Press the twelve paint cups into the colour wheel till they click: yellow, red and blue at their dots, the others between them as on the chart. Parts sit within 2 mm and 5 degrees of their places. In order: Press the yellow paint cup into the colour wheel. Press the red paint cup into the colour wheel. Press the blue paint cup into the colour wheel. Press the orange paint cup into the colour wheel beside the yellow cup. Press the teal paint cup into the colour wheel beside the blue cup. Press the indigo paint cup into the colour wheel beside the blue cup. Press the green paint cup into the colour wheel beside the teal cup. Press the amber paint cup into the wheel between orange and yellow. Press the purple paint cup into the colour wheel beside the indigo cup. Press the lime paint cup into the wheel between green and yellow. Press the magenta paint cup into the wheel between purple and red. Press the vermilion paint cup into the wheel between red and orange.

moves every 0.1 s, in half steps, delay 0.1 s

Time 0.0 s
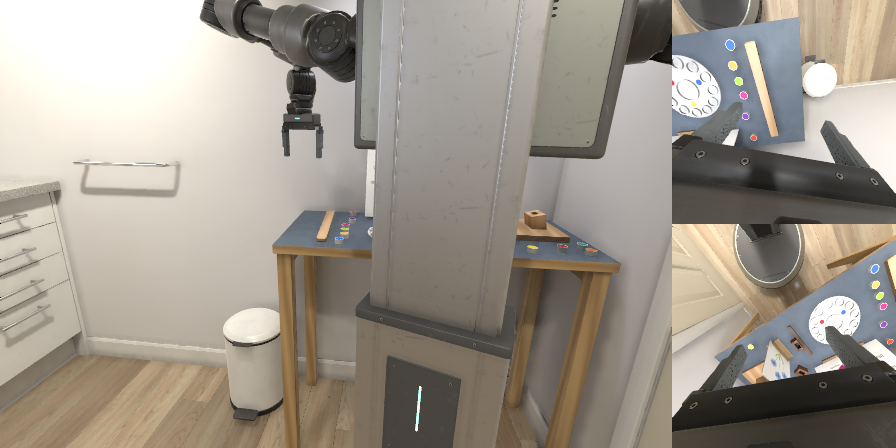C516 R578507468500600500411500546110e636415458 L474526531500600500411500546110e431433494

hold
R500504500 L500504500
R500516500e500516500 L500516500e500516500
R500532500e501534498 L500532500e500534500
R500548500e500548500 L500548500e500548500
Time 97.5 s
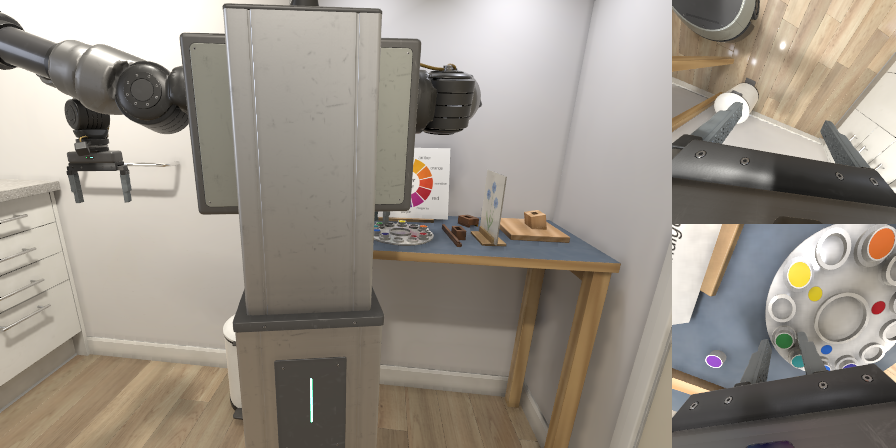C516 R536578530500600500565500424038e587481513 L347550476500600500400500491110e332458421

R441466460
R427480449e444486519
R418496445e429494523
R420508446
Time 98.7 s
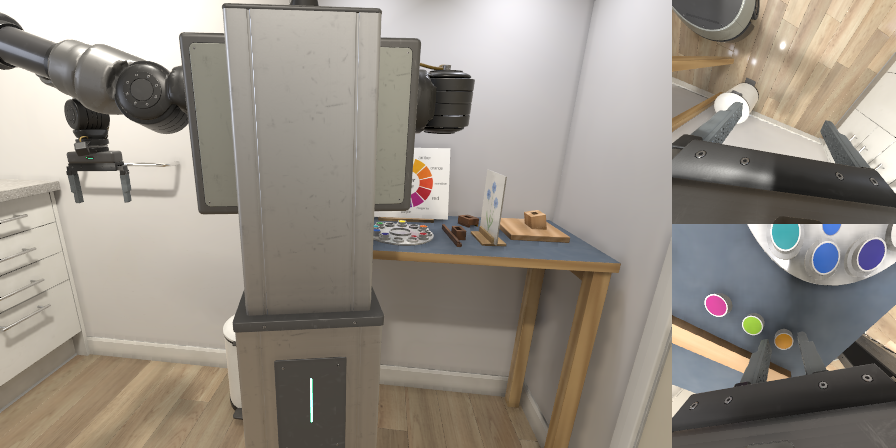C516 R507582510500600500565500424038e560486520 L347550476500600500400500491110e332458421

hold
hold
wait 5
R500500500500500500476
hold
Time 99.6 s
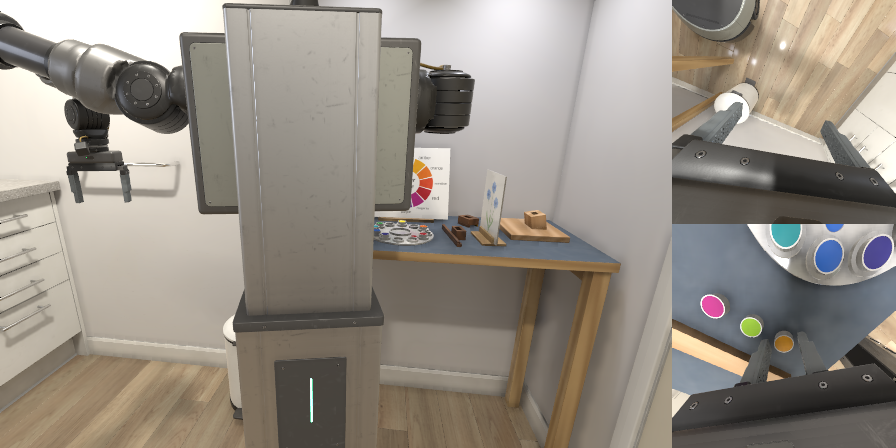C516 R507583509500600500565500424038e560487520 L347550475500600500400500491110e332458421

hold
hold
hold
hold
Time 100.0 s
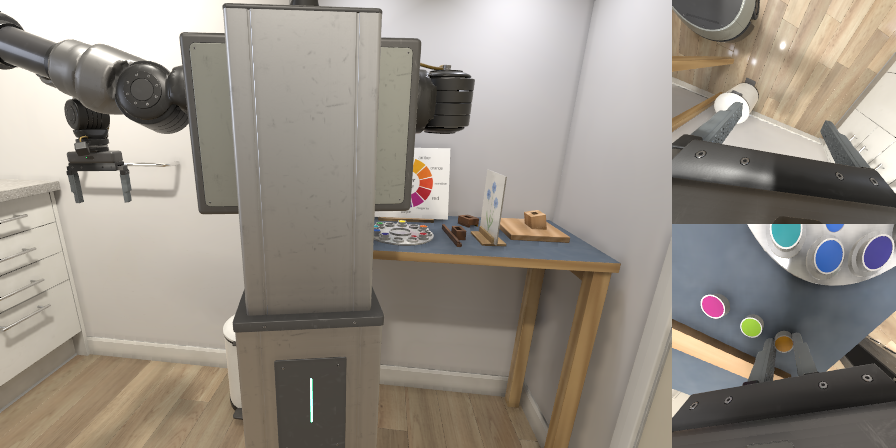C516 R507583509500600500565500424025e560487520 L347550475500600500400500491110e332458421

R502496501
R502486501
R512474503
R527466509
R551458518e557458488
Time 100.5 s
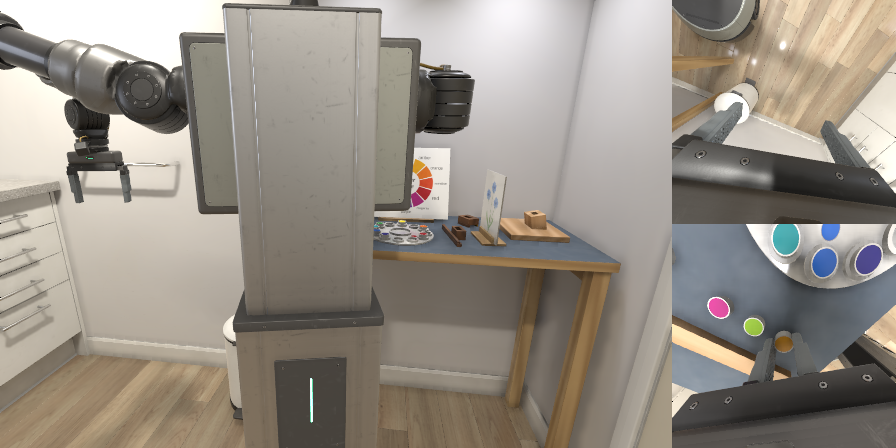C516 R509579510500600500565500424025e563483520 L347550475500600500400500491110e332458421

R574454527e577454479
R592456531e596460471
R599466535e599474466
R602480536e594482461
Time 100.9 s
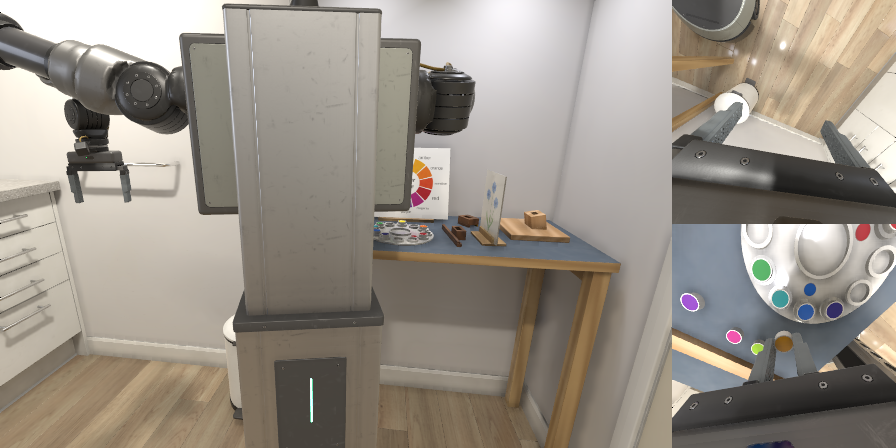C516 R526570517500600500565500424025e582475514 L347550475500600500400500491110e332458421

R604494537
R604502537
R604508537
R599512535
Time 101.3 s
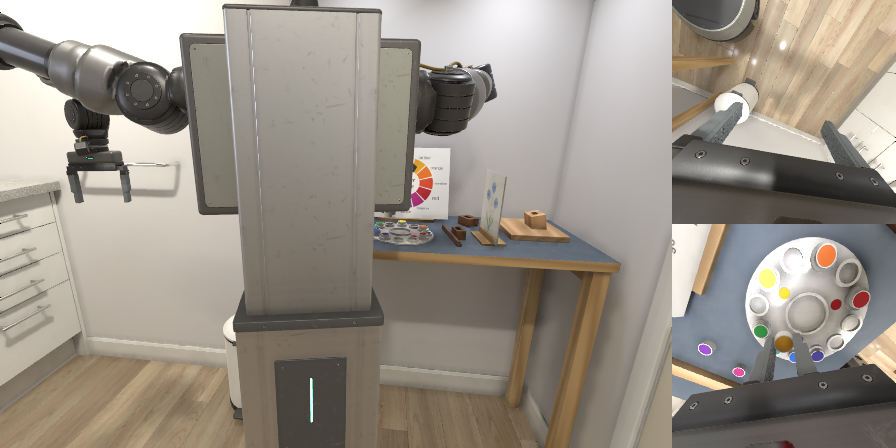C516 R548570525500600500565500424025e600476506 L347550475500600500400500491110e332458421

R589514532
R572516526e537506474
R555520520
R537518516
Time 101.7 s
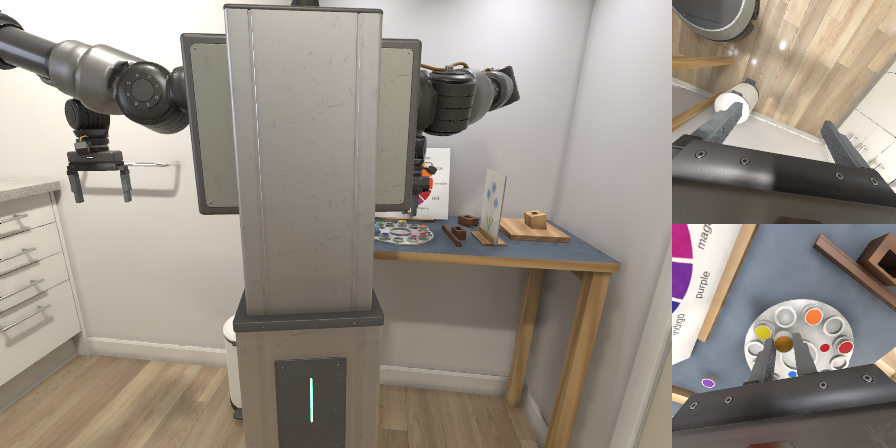C516 R563573531500600500565500424025e608478500 L347550475500600500400500491110e332458421

R521518508
R509512504
hold
hold
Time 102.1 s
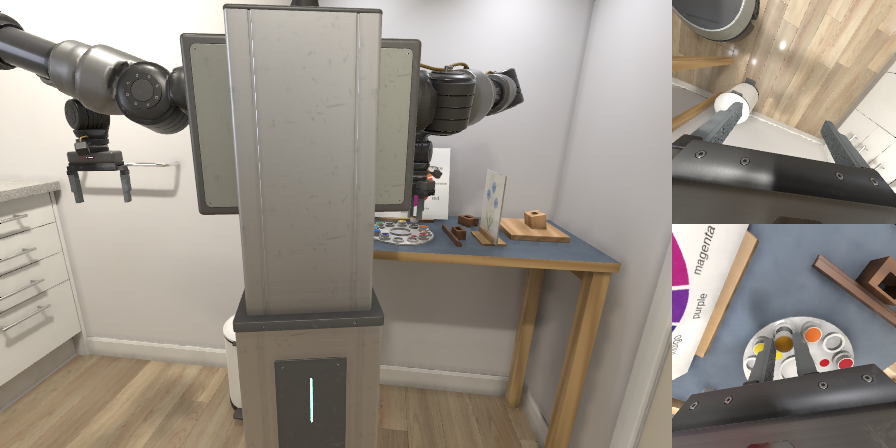C516 R566576532500600500565500424025e609479500 L347550475500600500400500491110e332458421

hold
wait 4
R501508498
R501516498
R501516498
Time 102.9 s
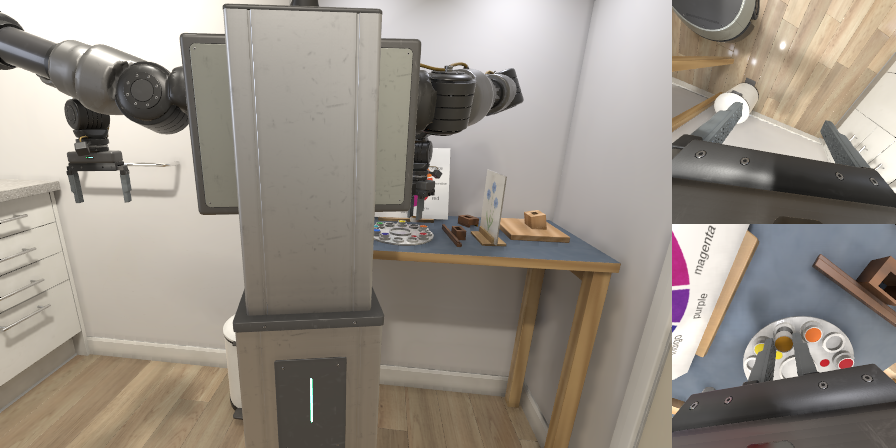C516 R566577532500600500565500424025e609480500 L347550475500600500400500491110e332458421

R500512500
R500510500
R500512500
R500516500
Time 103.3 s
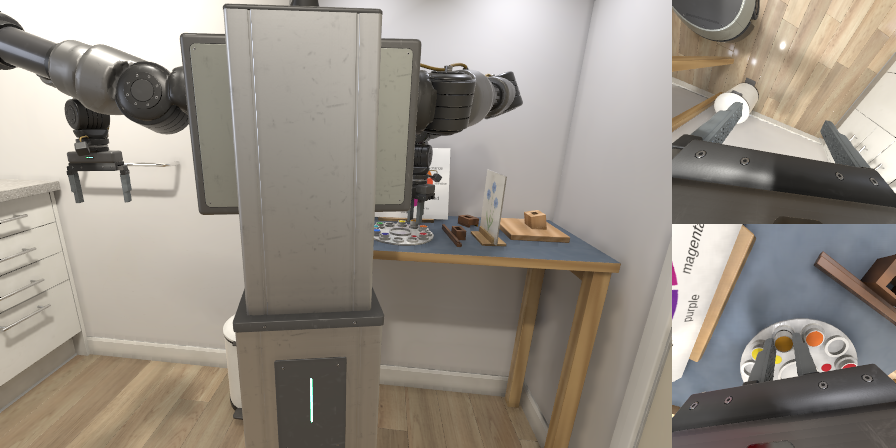C516 R566580532500600500565500424025e609482500 L347550475500600500400500491110e332458421

R500518500
R500520500
R501524498
hold
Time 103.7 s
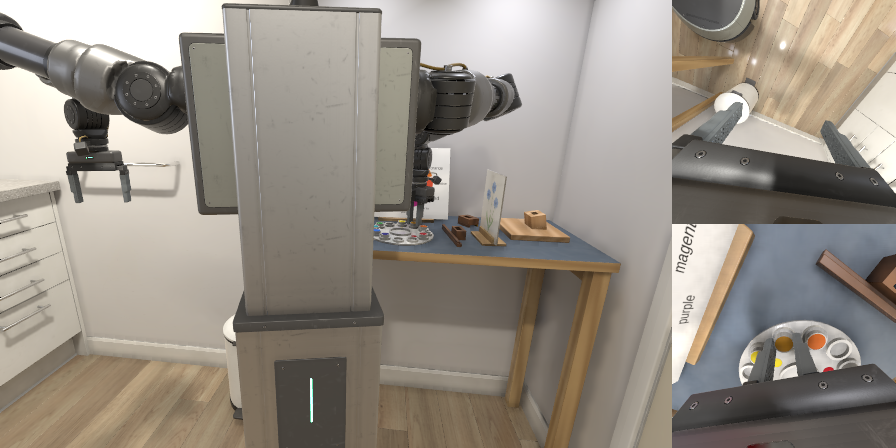C516 R566582532501600501565500424025e609483500 L347550475500600500400500491110e332458421

hold
R501508498
R501500498
hold
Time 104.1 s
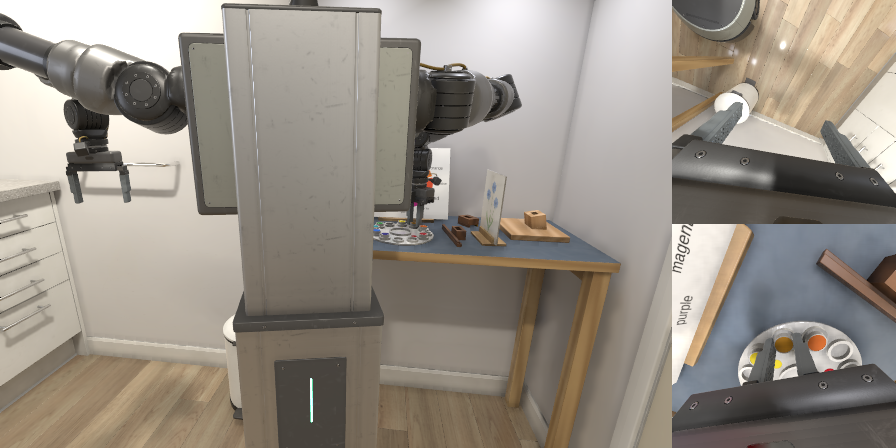C516 R566582532500600501565500424025e609483500 L347550475500600500400500491110e332458421

R500498500
hold
hold
hold
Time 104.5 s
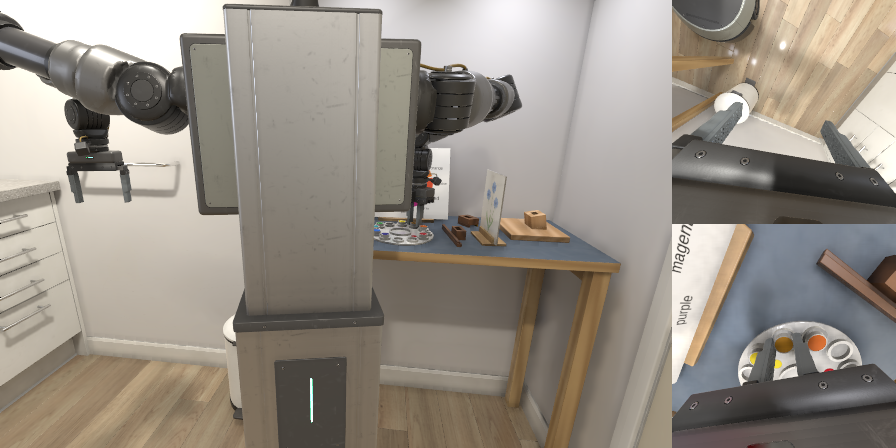C516 R566582532500600500565500424025e609483500 L347550475500600500400500491110e332458421

R500498500500500500510
hold
hold
hold
R500496500
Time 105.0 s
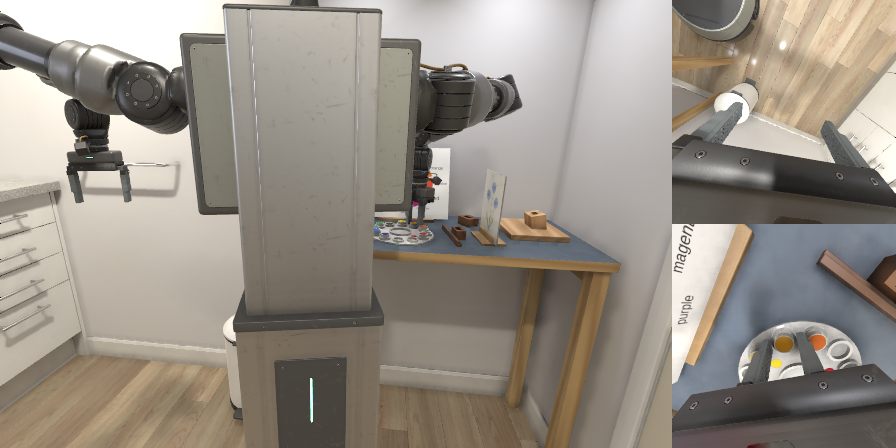C516 R566582532500600501565500424035e609483500 L347550475500600500400500491110e332458421

R500486500
R490472502
R474458507
R448454519e461466526
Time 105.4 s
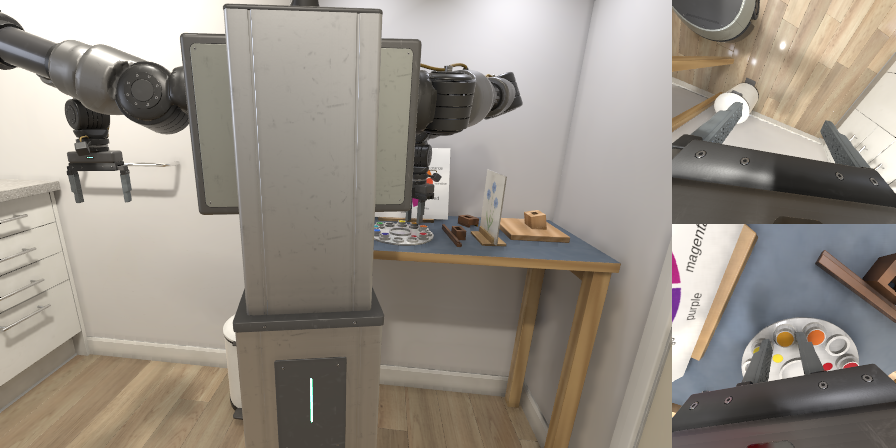C516 R564576533500600501565501424035e608480501 L347550475500600500400500491110e332458421

R423458530498500499500
R407474537
R398494541
R398510541
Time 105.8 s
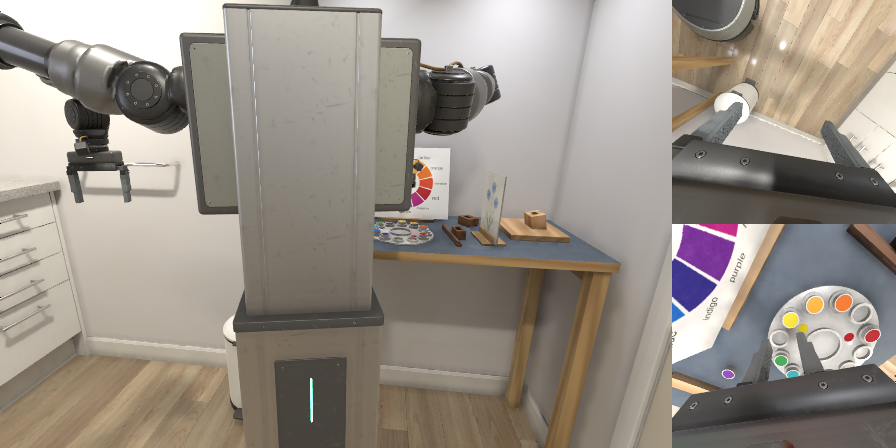C516 R546571540500600500565499424035e593476510 L347550475500600500400500491110e332458421

R399518542
R403520540
R408520538e406512530
R420520532
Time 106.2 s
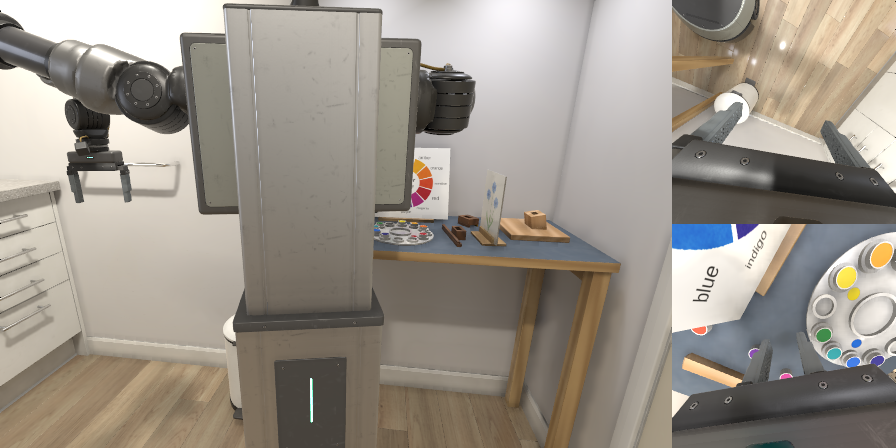C516 R526575547500600499565499424035e572480518 L347550476500600500400500491110e332458421

R433518528
R455522518
R475530510
R492532503
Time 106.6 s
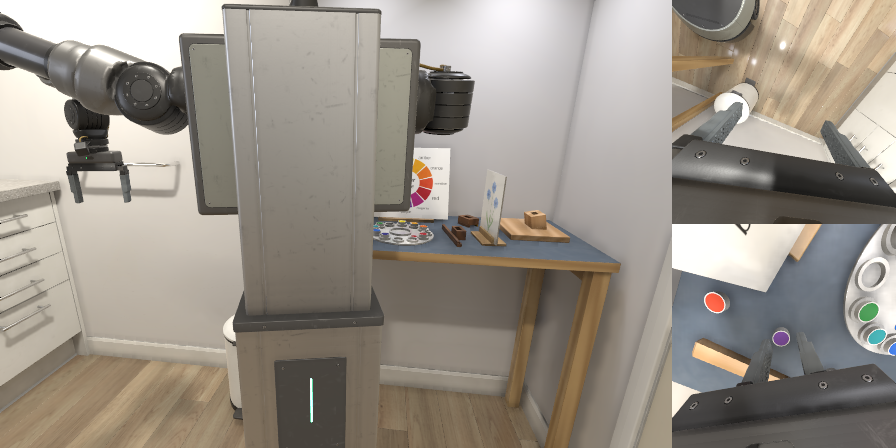C516 R515580552501600499565499424035e560484520 L347550475500600500400500491110e332458421

R497526501
R500516500
R500506500
hold
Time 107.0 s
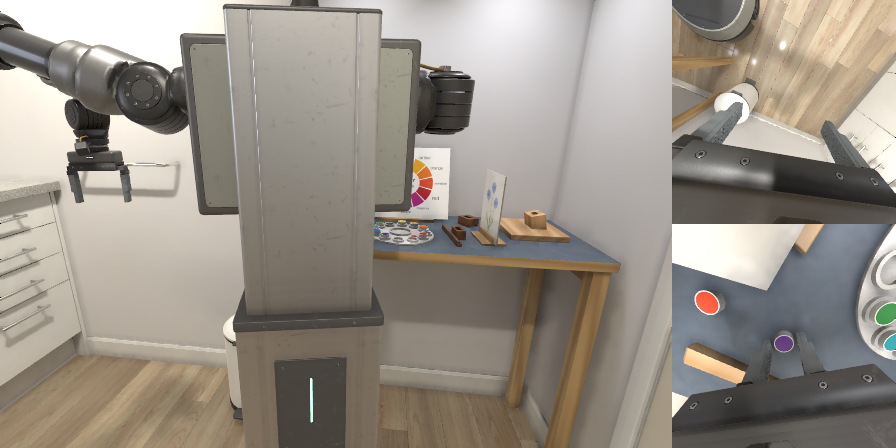C516 R515583552500600500565500424035e559487520 L347550475500600500400500491110e332458421

hold
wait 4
R500500500500500500479
hold
hold
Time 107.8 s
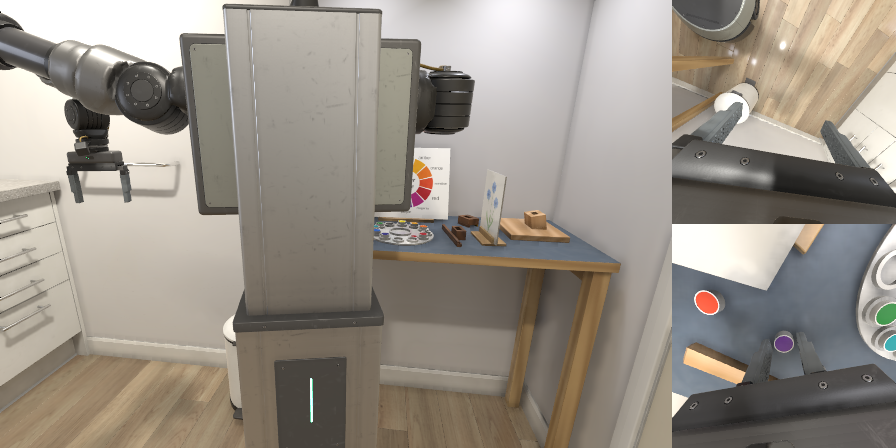C516 R515583552500600500565500424027e559487520 L347550475500600500400500491110e332458421

hold
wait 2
R501494498
R501486498
R507476490500504500500
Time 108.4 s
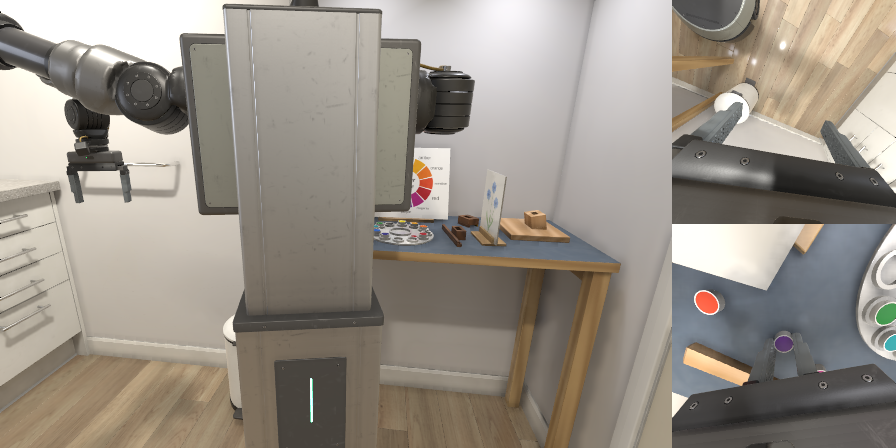C516 R515583551500600500565500424025e560486520 L347550475500600500400500491110e332458421

R515468474500508500500
R525460452500516500500
R538456432500524500500
R547460416500530500500e579468478
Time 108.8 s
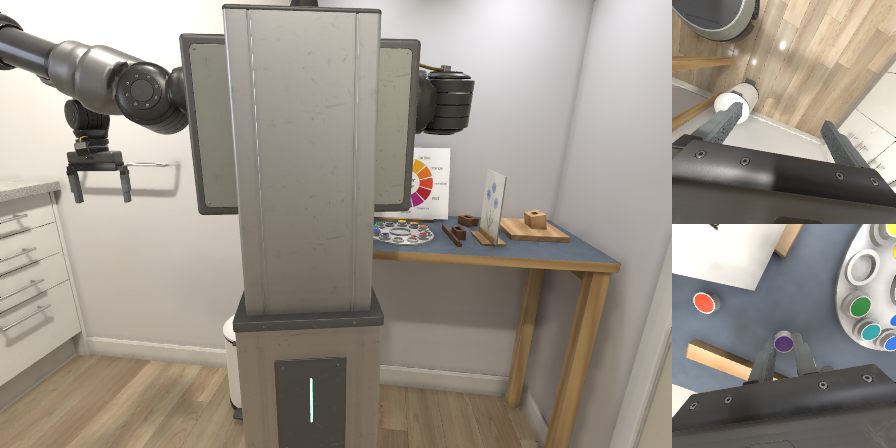C516 R519576545500600500559500419025e570481518 L347550476500600500400500491110e332458421

R553468408500534500500e575458474
R555478405497536501500e574466471
R556488403497538501500e572484471
R558498404498538499500e569500471
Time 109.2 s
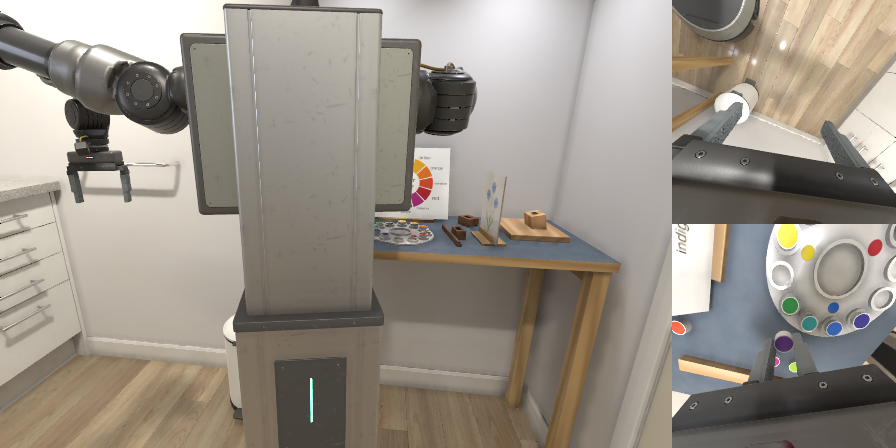C516 R530570526500600501538501408025e586475513 L347550475500600500400500491110e332458421

R560504404498538499500e563506471
R553510408498534499500e555508473
R546514418497528501500e545512475
R538516432498522499500
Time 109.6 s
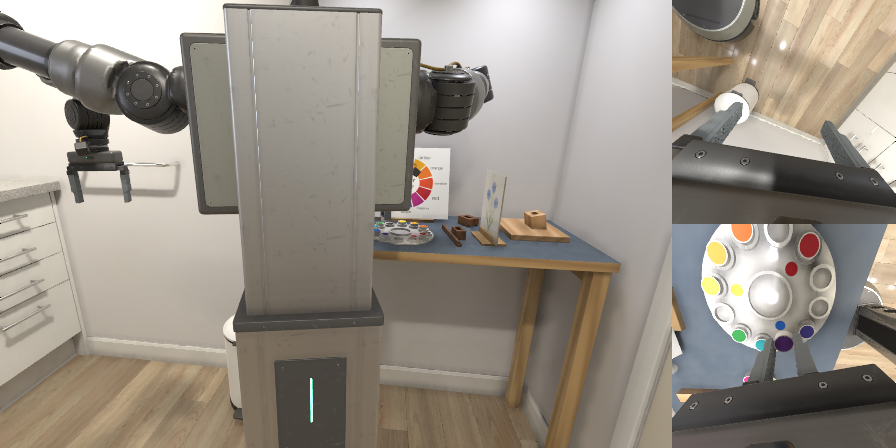C516 R541571508500600501514501401025e597477507 L347550475500600500400500491110e332458421

R528520447498516499500
R517522464498510499500
R510518480
R505512494500502500500
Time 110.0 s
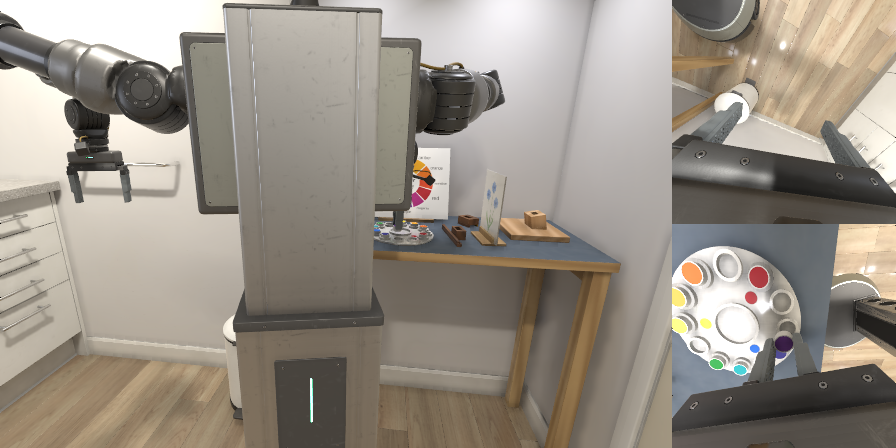C516 R547575498500600500503500400025e601480506 L347550475500600500400500491110e332458421

hold
R501502498
hold
hold
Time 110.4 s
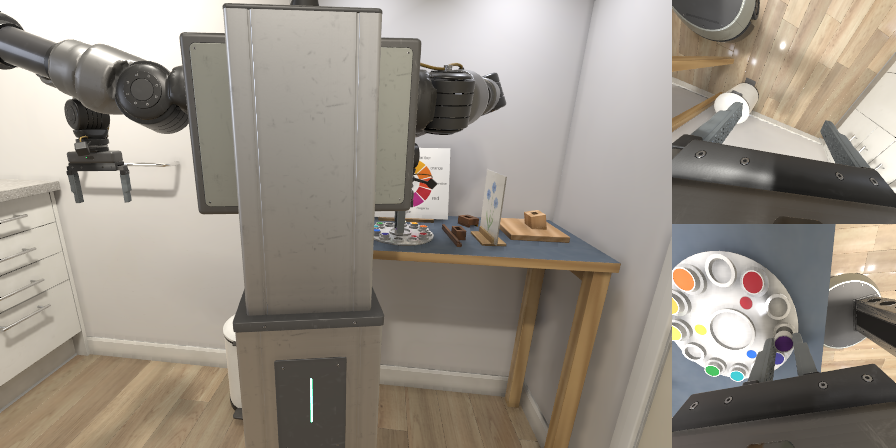C516 R547576497500600500503500400025e601481506 L347550475500600500400500491110e332458421

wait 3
R500508500
R500514500
R500516500
R500512500
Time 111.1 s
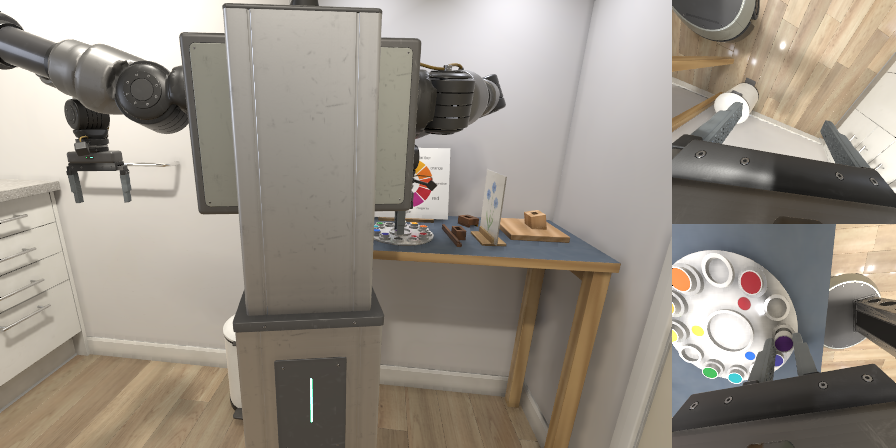C516 R547578497500600500503500400025e601483506 L347550475500600500400500491110e332458421

R500510500
R500510500
R500514500
R500518500
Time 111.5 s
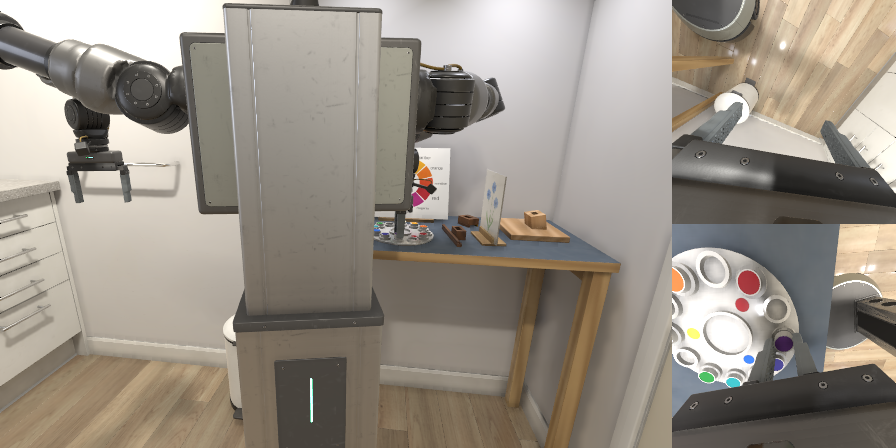C516 R547580497500600500503500400025e601485506 L347550475500600500400500491110e332458421

R500520500
R500522500
hold
hold
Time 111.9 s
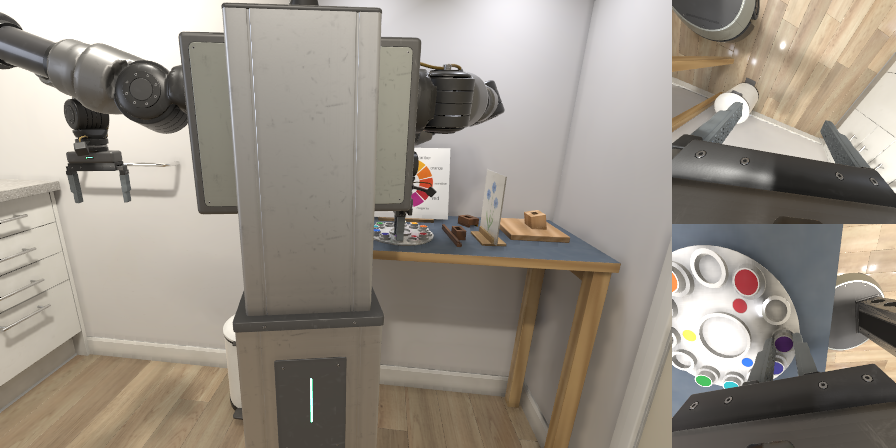C516 R547582497500600500503500400025e601487506 L347550475500600500400500491110e332458421

R503508499
R503500499
R503498499
hold
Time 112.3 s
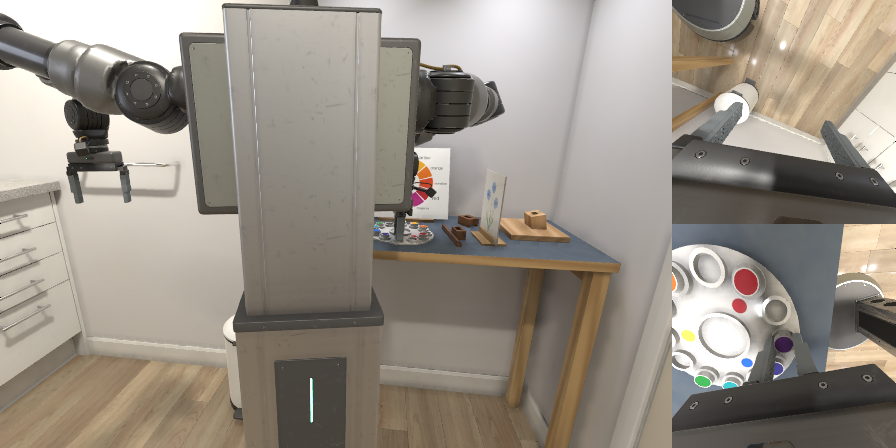C516 R547582497500600500503500400025e601487506 L347550476500600500400500491110e332458421

hold
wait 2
R500498500500500500513
hold
hold
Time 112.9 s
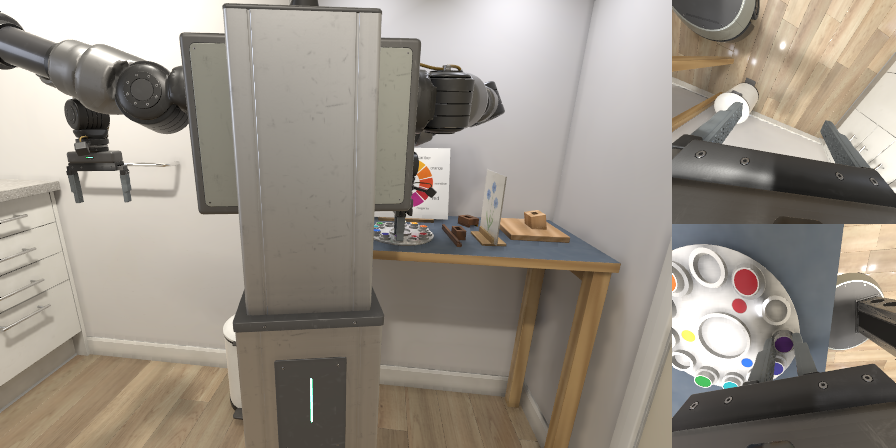C516 R547582497500600500503500400025e601487506 L347550475500600500400500491110e332458421

hold
hold
hold
R500496500
R500486500
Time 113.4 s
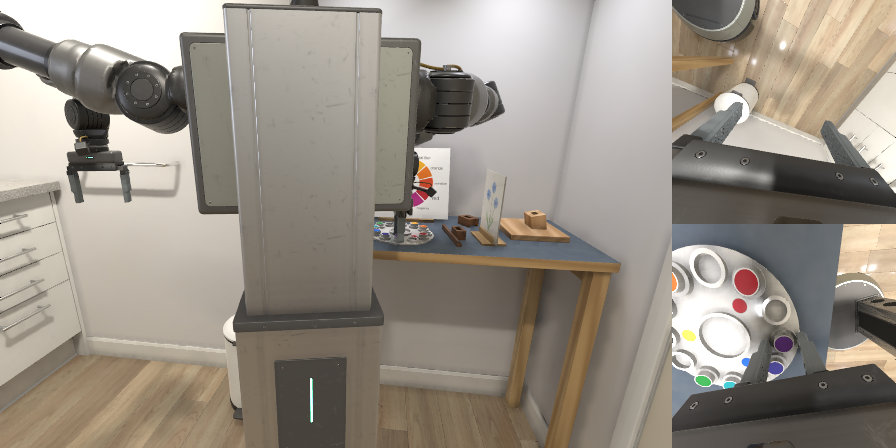C516 R547582497500600500503500400038e601486506 L347550475500600500400500491110e332458421

R494476504
R484466510
R464462523
R442462536e440458528
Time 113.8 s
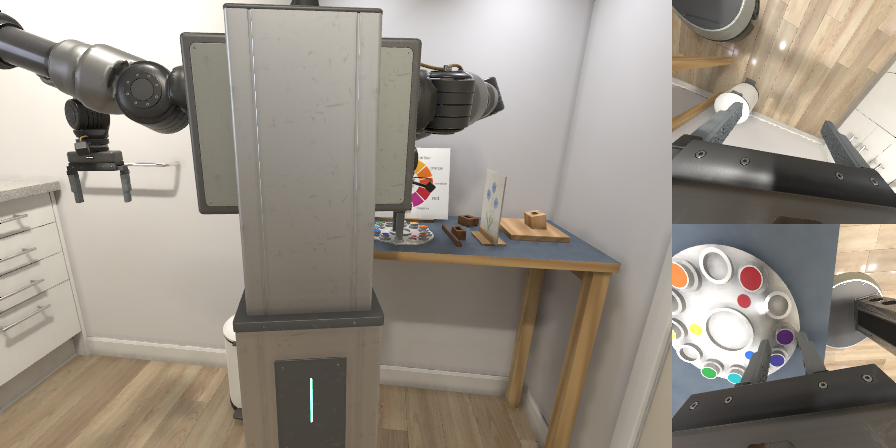C516 R545576499500600500503500400038e598481508 L347550475500600500400500491110e332458421

R425474548
R417492551
R415508552
R415518552
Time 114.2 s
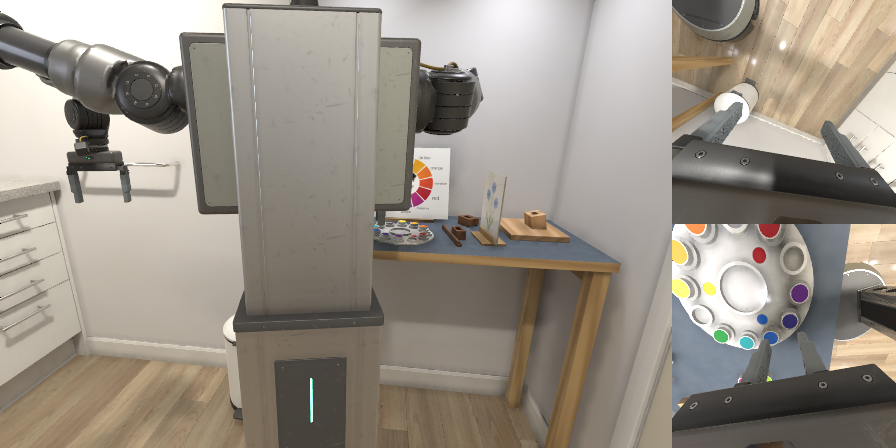C516 R529572508500600500503500400038e581478515 L347550475500600500400500491110e332458421

R420520550
R427516545
R440514537
R453518528
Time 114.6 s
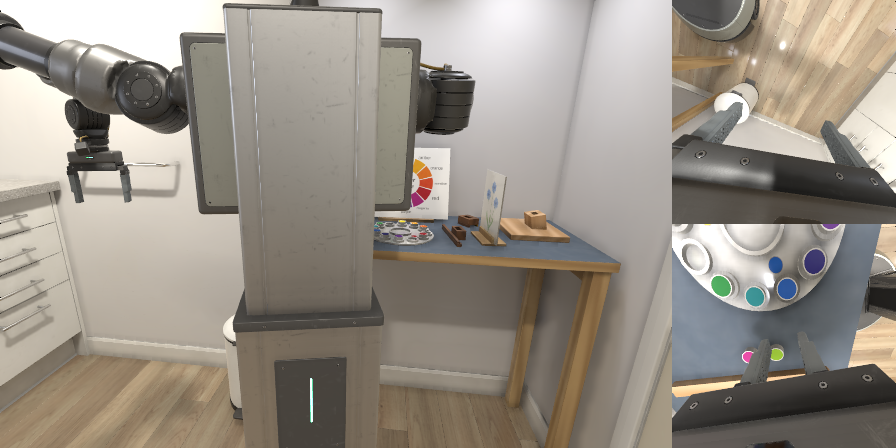C516 R513576518500600500503500400038e567481519 L347550476500600500400500491110e332458421

R470524521e463510507
R486528511e480514504
R496528505
R500524500
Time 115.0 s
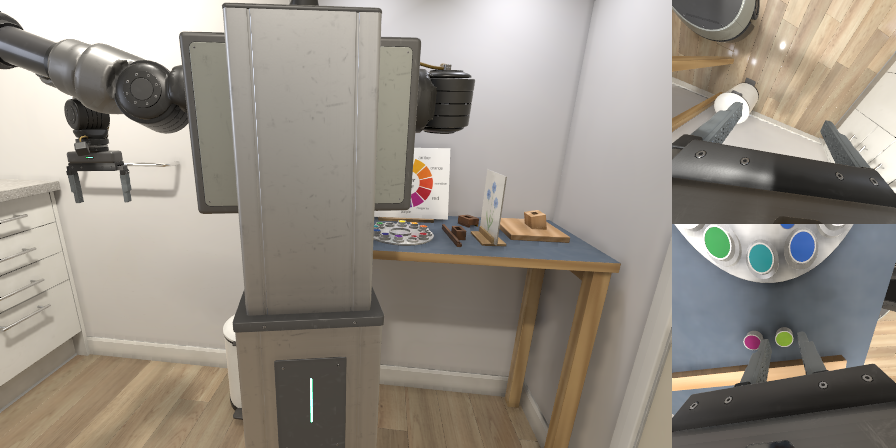C516 R507581521500600500503500400038e561485520 L347550475500600500400500491110e332458421

R502512501
R501506498
hold
hold
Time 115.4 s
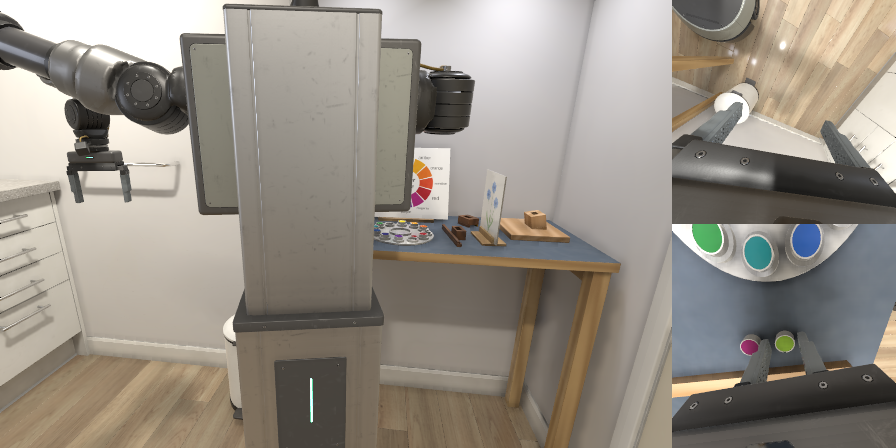C516 R507583521500600500503500400038e561486520 L347550475500600500400500491110e332458421

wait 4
R500498500500502500476
hold
R502500501500500500500
hold
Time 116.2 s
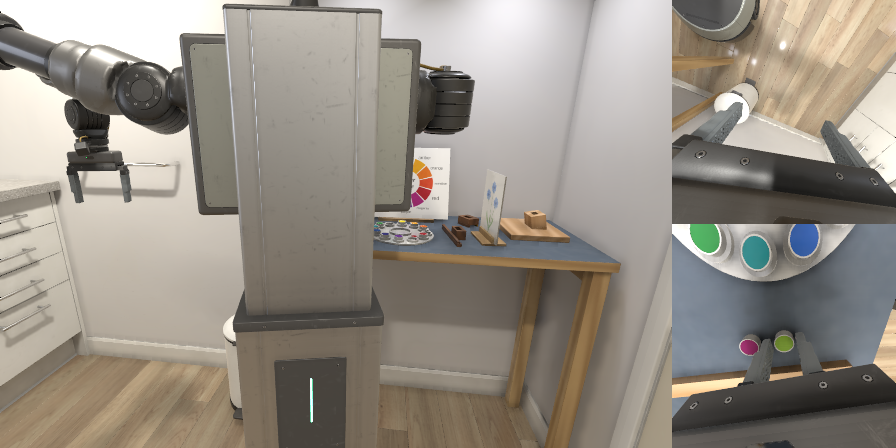C516 R507583521500600500502500400025e561486520 L347550475500600500400500491110e332458421

hold
hold
R500496500
R502486501
R512472503500498500500
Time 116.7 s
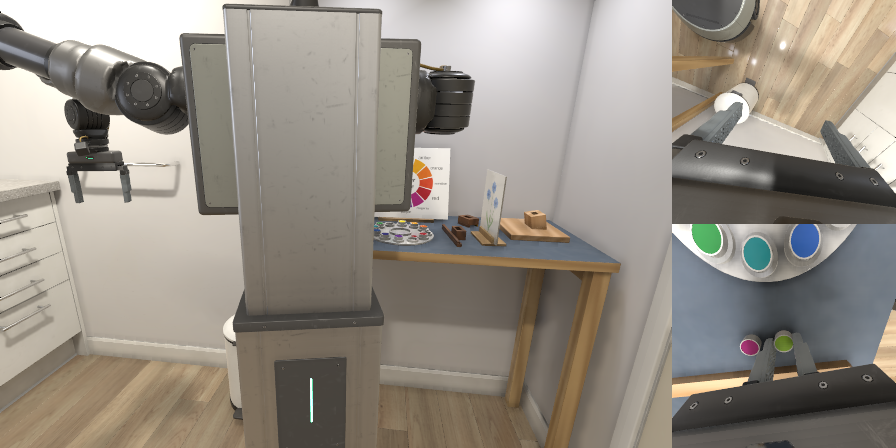C516 R508582521500600500502500400025e562485520 L347550475500600500400500491110e332458421

R531460510
R555454520500496500500
R576454530500494500500
R591464537498492499500
